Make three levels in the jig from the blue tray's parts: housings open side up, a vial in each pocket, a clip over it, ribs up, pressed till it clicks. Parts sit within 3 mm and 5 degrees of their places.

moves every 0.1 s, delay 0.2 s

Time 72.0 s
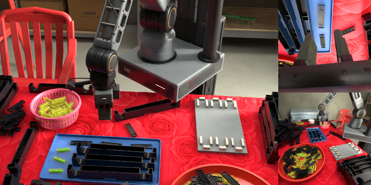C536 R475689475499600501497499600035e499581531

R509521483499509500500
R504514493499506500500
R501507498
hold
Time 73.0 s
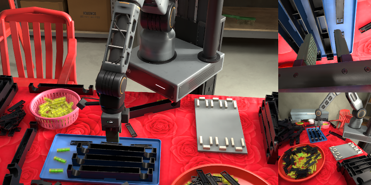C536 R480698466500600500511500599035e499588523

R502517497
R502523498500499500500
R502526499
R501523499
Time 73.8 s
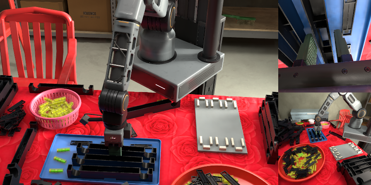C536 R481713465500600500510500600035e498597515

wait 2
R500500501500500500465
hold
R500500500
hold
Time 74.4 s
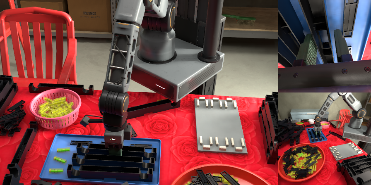C536 R481714465500600500510500600034e498597515

hold
hold
R500498500
R500494500
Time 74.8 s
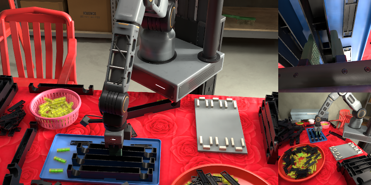C536 R481714465500600500510500600023e498597515

R500487500
R500479500
R502475501500498500500
R506474503500495500500
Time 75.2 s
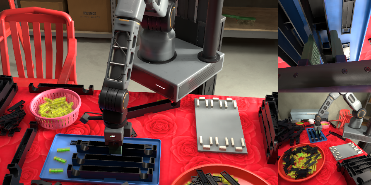C536 R481708465500600500510500600023e499593517

R513477505500490500500
R520483507501485500500
R524488509501482500500
R526492510500481500500
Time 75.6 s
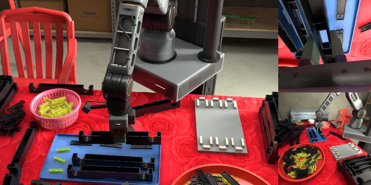C536 R487698467500600500495500600023e503587523

R526495511500481500500
R527497510500481500500
R527497510500481500500
R527498511500482500500
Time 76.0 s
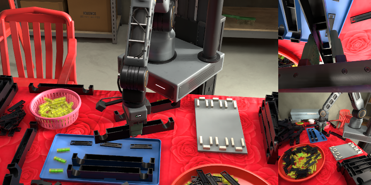C536 R499696471500600500466500594023e509582527

R528499510500482500500
R528500510501481500500
R527500511501481499500
R527500511500482499500
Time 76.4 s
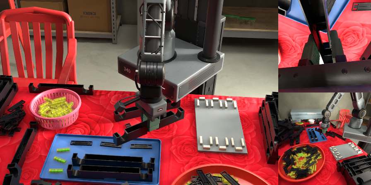C536 R511695476499600500440500580023e514580530

R527500510500482500500
R527499510500481500500
R527500511500481500500
R527500511500482500500
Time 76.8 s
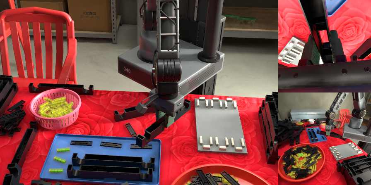C536 R523695481500600500420500560023e520578532

R528500510500482499500
R528499510500481499500
R525499510500481500500
R523500509500482500500
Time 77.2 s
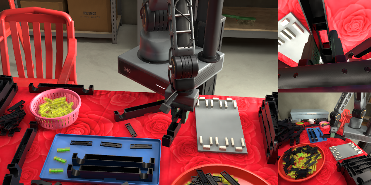C536 R535695485500600500406500534023e525577535

R518500507500484500500
R511500504500488500500
R505500502501492500500
R502500501
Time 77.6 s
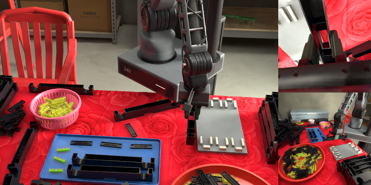C536 R543695488500600499401500511023e529577536

hold
hold
hold
R502500503
R506500507
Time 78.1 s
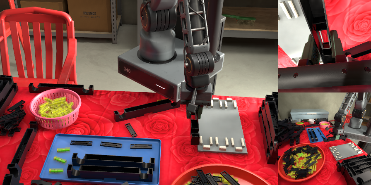C536 R544695489500600500400500508023e529577536

R511499514
R516500519
R519501522
R519504522500500499500
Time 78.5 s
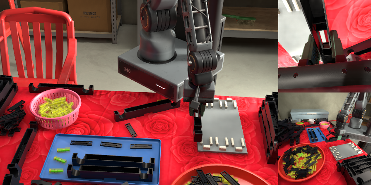C536 R548695494499600500400499508023e531575539

R517512520
R513519516
R508522510
R503522504
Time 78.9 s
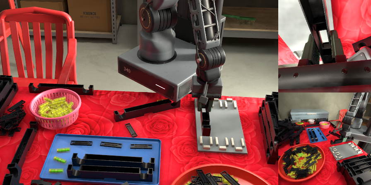C536 R556700503500600500400500508023e536576540

R501518501
R501513500
R500510500
R500509500
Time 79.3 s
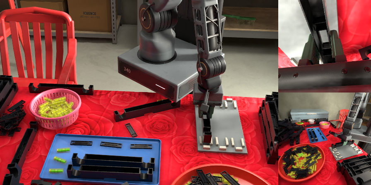C536 R557708504500600500400500508023e540581534

R500508500
R500509500
R500507501
R500505502
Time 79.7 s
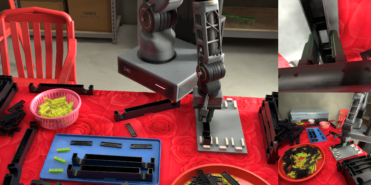C536 R556711504500600500400500508023e541583532

hold
hold
R500503501502500500511
hold
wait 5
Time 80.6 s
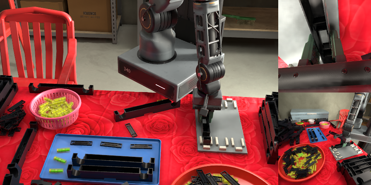C536 R556712504500600498400500508023e541583531

hold
hold
hold
hold
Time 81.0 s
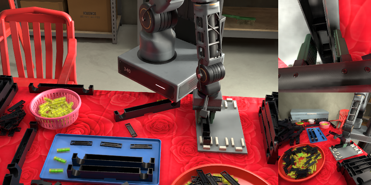C536 R557713504500600500400500508034e542584531

hold
R500494500
R500488500
R498479499500501500500
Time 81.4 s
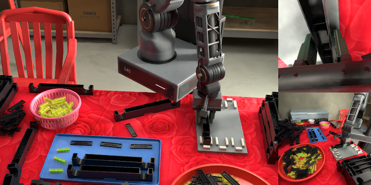C536 R557712504500600500400500508034e541583531

R495472497500502500500
R485475491500507500500
R475482484500513500500
R470489480500517500500
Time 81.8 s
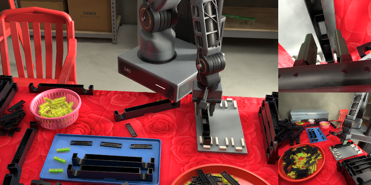C536 R553702502500600500401500513034e535577538

R469494480500518500500
R469497479500518500500
R468498479500518501500
R468499479500518501500
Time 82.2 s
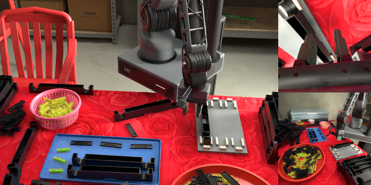C536 R540698493501600500408501539034e528576537

R468500479500517500500
R468501479500517500500
R468500479500518501500
R468500479500518501500
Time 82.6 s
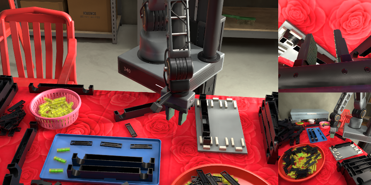C536 R526698484501600500422500562034e521578532

R468500479499518500500
R468500480499518500500
R468500480500517501500
R468500479500517501500
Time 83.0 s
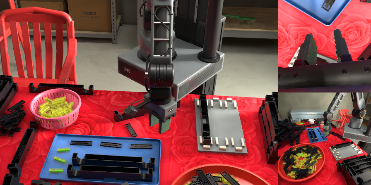C536 R512698475501600500442501582034e514581527

R469500479500518500500
R469500480500518500500
R468500479500518500500
R468501479500517500500
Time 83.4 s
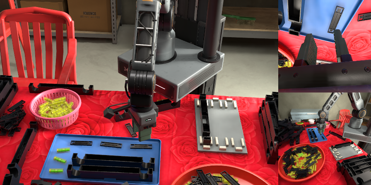C536 R498698465500600500466500594034e508586522

R469502480499517501500
R473503482499518501500
R477503485500517500500
R484504490500513500500
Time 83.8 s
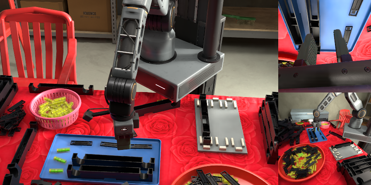C536 R484699457500600500493500600034e501592517

R491504494500509500500
R497503498499505500500
R499501499
hold
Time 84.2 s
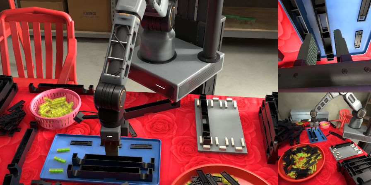C536 R480701453500600500508500600034e499596515

hold
R500511500
R499522500
R499527499
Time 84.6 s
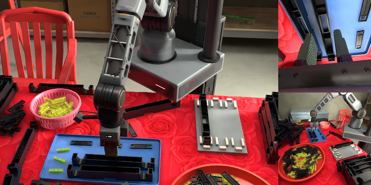C536 R480702453500600499508501600034e499597515

R499525500
R500518500
R500509500
R500503500
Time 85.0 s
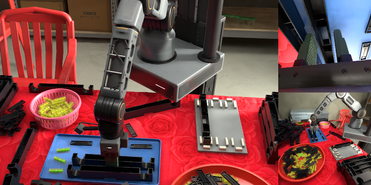C536 R479713453500600500508500600034e497603511

hold
hold
R500500500500499500466
hold
hold
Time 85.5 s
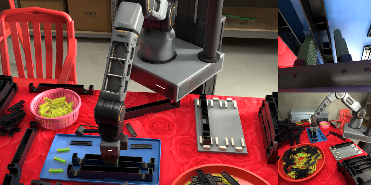C536 R479714453500600500508500600034e497603510

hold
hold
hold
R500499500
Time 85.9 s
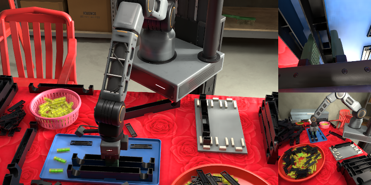C536 R479714453500600500507500600023e497603510

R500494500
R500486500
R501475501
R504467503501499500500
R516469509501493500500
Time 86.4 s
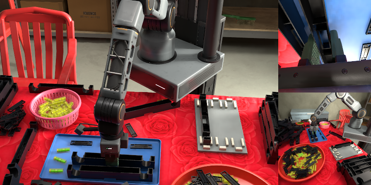C536 R479709453500600499507500600024e498599513

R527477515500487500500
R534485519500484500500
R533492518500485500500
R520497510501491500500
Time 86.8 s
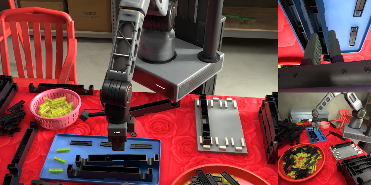C536 R488697458500600499494501600008e504589520

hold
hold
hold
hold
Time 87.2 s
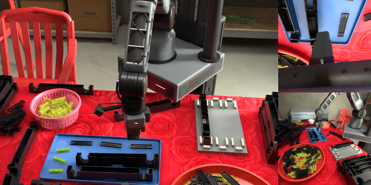C536 R495696462500600500483500598000e507587521

R495501497500502500535
R488503494500505500500
R478507489500507500500
R472511485500509500500
